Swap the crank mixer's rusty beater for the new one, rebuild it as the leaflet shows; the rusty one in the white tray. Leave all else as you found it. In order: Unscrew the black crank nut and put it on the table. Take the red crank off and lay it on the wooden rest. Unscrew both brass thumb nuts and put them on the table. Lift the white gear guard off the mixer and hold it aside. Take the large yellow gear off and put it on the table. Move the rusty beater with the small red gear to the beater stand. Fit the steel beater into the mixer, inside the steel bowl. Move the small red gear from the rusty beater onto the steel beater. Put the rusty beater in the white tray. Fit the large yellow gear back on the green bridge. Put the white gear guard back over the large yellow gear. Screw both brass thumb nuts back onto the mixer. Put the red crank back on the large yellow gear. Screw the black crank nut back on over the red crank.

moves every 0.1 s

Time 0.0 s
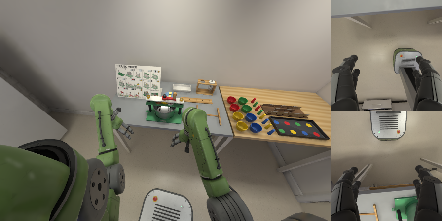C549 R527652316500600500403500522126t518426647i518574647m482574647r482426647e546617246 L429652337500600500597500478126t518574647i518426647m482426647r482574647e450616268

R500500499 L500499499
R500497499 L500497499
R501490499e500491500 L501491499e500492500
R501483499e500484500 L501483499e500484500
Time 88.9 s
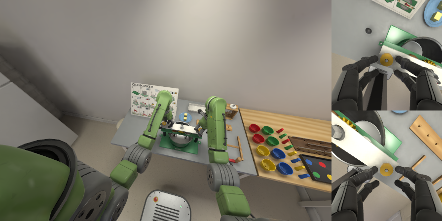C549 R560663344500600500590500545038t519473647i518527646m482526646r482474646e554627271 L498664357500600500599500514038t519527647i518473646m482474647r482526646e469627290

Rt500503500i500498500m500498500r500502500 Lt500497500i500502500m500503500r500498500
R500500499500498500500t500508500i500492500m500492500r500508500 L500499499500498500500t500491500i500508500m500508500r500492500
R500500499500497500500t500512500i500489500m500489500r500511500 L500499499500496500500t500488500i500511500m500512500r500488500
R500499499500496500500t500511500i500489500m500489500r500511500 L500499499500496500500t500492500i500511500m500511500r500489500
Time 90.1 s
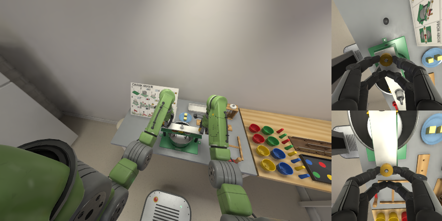C549 R563664347499600500516501599023t518481646i518519646m482506642r482494642e555623273 L501664360500600500546500589022t518517647i518479646m482495642r482506642e471621291

R500498507500446500500 L503499506501446500500
R498498507501446500500 L501499507501446500500
R497498506501446500500e499487505 L500499507500446499500e501494504
R495498506500446500500e499492503 L499499506500446499500e500491507
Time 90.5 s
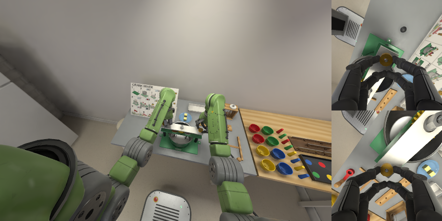C549 R562665351500600500438500579023t518481646i518520646m482506642r482494642e554619275 L501665363500600500466500594022t519517647i518479646m482495642r482506642e471618294

R494499505500446500500 L497499506500446500500
R493499503500447500500 L496499505500446500500
R492499502500446501500 L495499504501446500500
R492499500500446501500 L494499503501446500500
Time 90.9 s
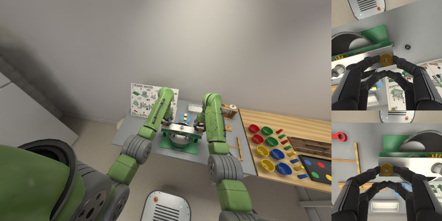C549 R559665352500600499402500519022t518481647i518519646m482506642r482494642e553617277 L499666365499600500413500549022t519517647i518480646m482495642r482506642e471614295

R492498499500446500500 L494499502501445499500
R492499497500446500500 L493499501501446499500
R492499495500446500500 L493499499500446500500
R493499494500446500500 L493499498500445500500
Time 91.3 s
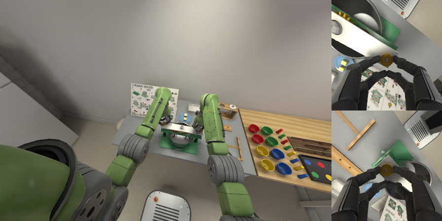C549 R555665351501600500426500432023t518481647i518519646m482506642r482494642e552614276 L495666366499600499409499459022t519518647i518480646m482495642r482506642e469610294

R495499493500446500500 L494499496501445500500
R496499492500447500500e499497497 L495499495501446499500i499524490e496498495
R497499491500446500500e499501498 L495499494500446499500e497503495
R499499491500446500500e500503497 L497499493500446500500e498504495
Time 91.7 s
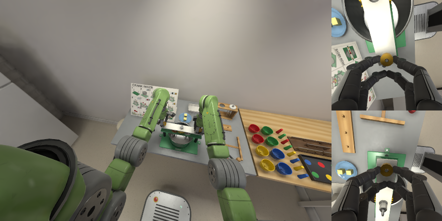C549 R554665348500600500500500400023t518481646i518520646m482506642r482494642e551613272 L493665363500600499468499405022t519519647i518481646m482495642r482506642e467608291

R501499491500446500500 L499499492500445500500e498506494
R503499491500446500500e500497495 L500499492501445500500e499506494
R504499492500446500500e501500498 L501499492501445500500e500504494
R505499493500446500500e501502498 L503499493500446500500e500505496
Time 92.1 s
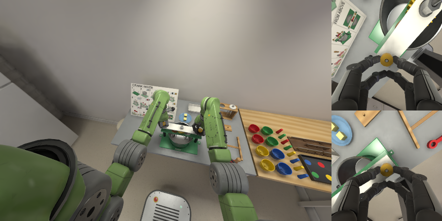C549 R555665345500600500573500431023t518481646i518520646m482506642r482494642e552613269 L494665360500600500548500412022t518518647i518481646m482495642r482506642e467610288

R507499494500446500500e502497496 L504499494500446500500e501506498
R508499496500446500500e503497497 L506499494500446500500e502503498
R507499497500450500500e502500500 L506499495500449500500t500480492i499524490e502501499
R505499498500469500500i499476490 L504499497500468500500e502502500
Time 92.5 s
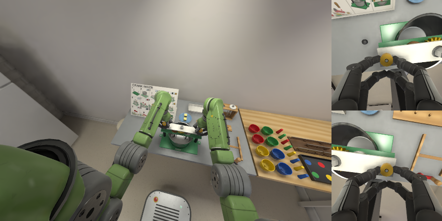C549 R558665344500600500600500500022t518481646i518520646m482506642r482494642e553612267 L496665358500600500595500469022t518518647i518480646m482495642r482506642e467612286

R502499499500489500500e501495500 Li499524490e501503501
hold
Li499524490
Rt500513495i499482493m500493497r500507497 L499499499t500485495i499519493m500509496r500491496
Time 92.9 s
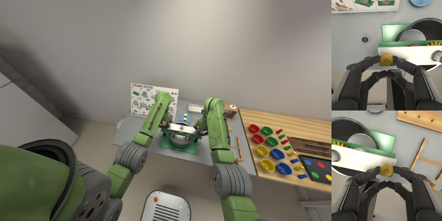C549 R558665344500600500600500504022t518481647i518519646m482506642r482494642e553612267 L496665358500600500596500473022t518518647i518480646m482495642r482506642e467613286

R500499498500502500500t500505499i500494498m500498499r500502499 L499499499500501500500t500495499i500507499m500503499r500497499
R499499498500503500500t500499500i500501500m500501500r500499500 L499499499500503500500t500501500i500499500m500499500r500501500
R499499499500504500500t500499500m500501500r500499500 L499499499500504500500i500499500m500499500r500501500
R499498499500504500500t500498500i500502500m500502500r500498500 L499499499500504500500t500501500i500498500m500498500r500502500
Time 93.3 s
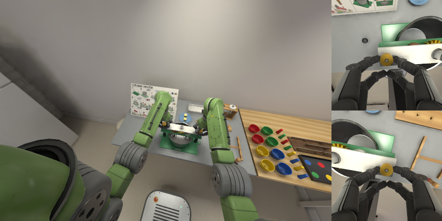C549 R558665344500600500600500499027t518479647i518521647m482507642r482493642e553612267 L496665358500600500595499468026t518520647i518478647m482493643r482508643e467613287

R499498499500504500500t500498500i500502500m500502500r500498500 L499499499500504500500t500502500i500498500m500498500r500502500
R499499499500507500500t500495499i500505500m500508501r500492501 L499499499500507500500t500505500i500495500m500492501r500508501
R496499499500524500500t500495500i500505500m500514503r500486503 L496499501500524500500t500508499i500493499m500485502r500514502
R493499500500543499500t500497500i500503500m500514503r500486503 L494498503501542500500t500505499i500496500m500485503r500514503
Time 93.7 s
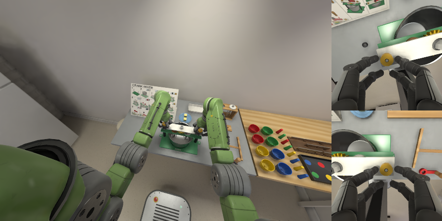C549 R557665344500600500596500472036t518474647i518526647m482517644r482483644e552613267 L495665358500600500583499444037t518527647i518473647m482483645r482517644e467613287

R492499502500551499500m500511503r500489503 L494499504501550500500t500502499i500499500m500489502r500511502
R493499504500552500500m500507502r500493502 L495500505500553500500t500499500m500494502
R494499505501552500500 L496499506500553500500m500497501r500504501
R496500505500552500500e499504504 L497499507500552500500m500498500e502510510
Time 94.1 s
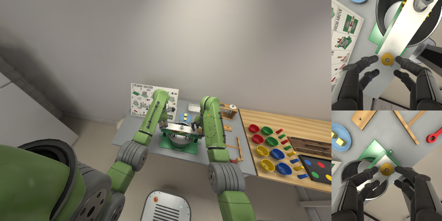C549 R554664346500600500548500412037t518473647i518526647m482526647r482474647e551616270 L493665361500600500518500402037t518527647i518473647m482475647r482525646e467616289

R497499506500552500500 L500499507500552500500
R498499507500552500500 L501499506500552500500m500499500
R500499507500552500500 L503499506500552500500
R502500506500552500500 L504500505500552500500
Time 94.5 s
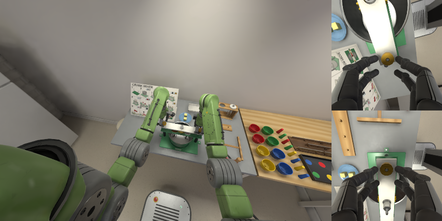C549 R554663349500600500471500404037t518473647i518526647m482526647r482474647e551617273 L494664364500600499442499418037t518526647i518473647m482474647r482526647e468618293

R504499506500552500500 L505499504501552500500
R504499505501552500500 L506499503501552500500
R506499504501552500500 L507499502500552500500
R507499503500552500500 L508499501500551500500
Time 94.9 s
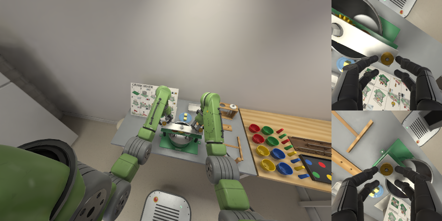C549 R556663352500600500411500454037t518473647i518526647m482526647r482474647e552621277 L497664366500600500401500484037t518526647i518473647m482474647r482526647e470621296

R507499501500552500500 L508499499500552500500
R507499500500551500500 L508499497500552500500
R508500498500552500500 L507500496500552500500
R508500497500552500500e503503501 L506500495501552500500e503503500
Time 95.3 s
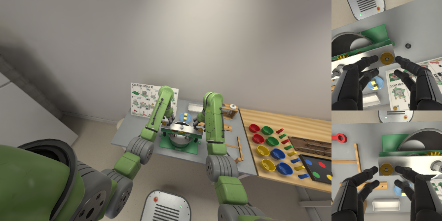C549 R560664352500600500405500531037t518473647i518526647m482526647r482474647e553624278 L500664365500600500419500559037t518526647i518473647m482474647r482526647e472623297

R507500495500552500500e503500499 L505500493501552500500e502501498
R506500494500548500500e502500499 L504500492500548500500e501500498
R503501495500530500500e502501500 L502500494500530500500e501500500
R500500498500511500500e501500501 Le500500501
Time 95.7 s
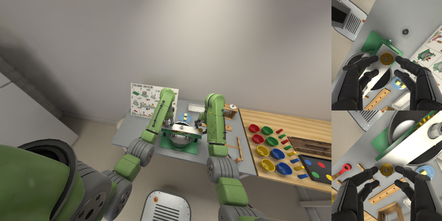C549 R562665351500600500437500577037t518473647i518526647m482526647r482474647e554625277 L502665363500600500463500593037t518526647i518473647m482474647r482526647e472624296

L500500499500501500500
L500500500500500500500
R500499499
hold
hold
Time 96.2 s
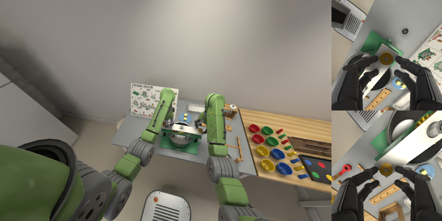C549 R562665351500600500437500577037t518473647i518526647m482526647r482474647e554625277 L502665363500600500464500593037t518526647i518473647m482474647r482526647e472625295

L499499498
R500499498
hold
hold
hold
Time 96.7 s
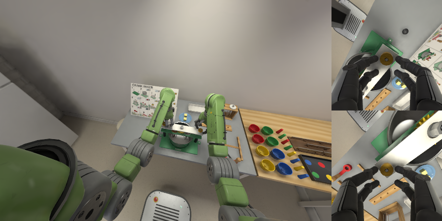C549 R562665351500600500437500577037t518473647i518526647m482526647r482474647e554625277 L502665363500600500464500593037t518526647i518473647m482474647r482526647e472625295

R499499499500498500500t500506500i500494500m500494500r500506500 L500499499500498500500t500494500i500506500m500506500r500495500
R499499499500496500500t500512500i500489500m500489500r500511500 L500499499500497500500t500488500i500512500m500511500r500489500
R499499499500496500500t500512500i500488500m500488500r500512500 L499499499500496500500t500488500i500512500m500512500r500488500
R499499499500496500500t500504498i500494498m500494498r500506498 L499499499500496500500t500497499i500504499m500504499r500496499
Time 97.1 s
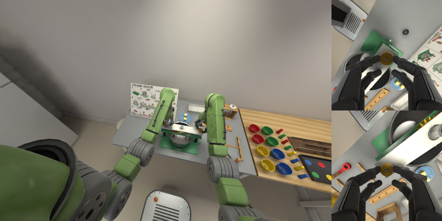C549 R562665351500600500433500575024t518481648i518521648m482517647r482483647e554625277 L502665364500600500460500592024t518519648i518479648m482482647r482518647e472624295

R499499499500496500500t500509495i500486494m500489495r500511495 L499500499500496500500t500493496i500512495m500508496r500492496
R499500500500493500500t500515492i500477489m500483491r500517491 L499500500500493500500t500487493i500520490m500515492r500485492
R497499501500476500500i500477490 L497499502500476500500t500484493i500523490m500517492r500483492
R494498502501457500500t500517494i500476490m500489495r500511495 L495498504500457500500t500483493i500524490m500514494r500487494
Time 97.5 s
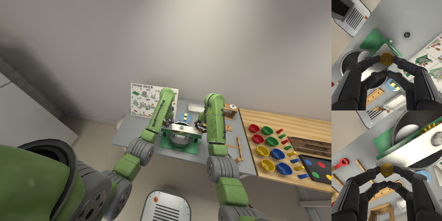C549 R561665351500600499420500561022t518481646i518520646m482506641r482494641e554624277 L501665364500600500443500582022t518519646i518480646m482494641r482506641e472623296

R492498501501449500500 L493498504500449500500m500509497r500492497
R492498500500449500500 L493498503501449500500
R492498499500448500500 L492498501501448500500
R492498497500448500500 L492498499500448500500
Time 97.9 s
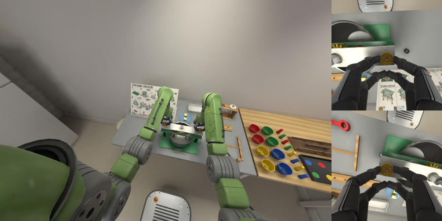C549 R558665352500600500401500487022t518482646i518519646m482506642r482494642e553621277 L498665366500600500402500518022t518518646i518481646m482495642r482506642e470619295

R492498495500448500500 L492498498500448500500
R493498494500448500500 L493498497500448500500
R494498493500448500500e499497499 L494498495500448500500e497495497
R495499492500448500500 L495498494500448500500
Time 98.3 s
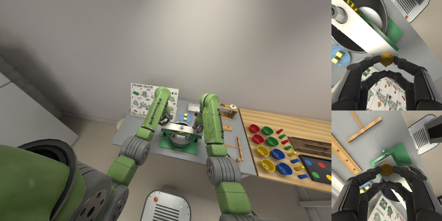C549 R555664350500600500440500420022t518481647i518519646m482506642r482494642e552619275 L495665365500600499418499443022t518519646i518481646m482495642r482506642e469616294

R497499491500448500500 L496498493500448500500
R499498490500448500500 L497498492501447500500
R500499490500448500500 L499498491501447500500
R502500491499448500500 L500499491500448499500
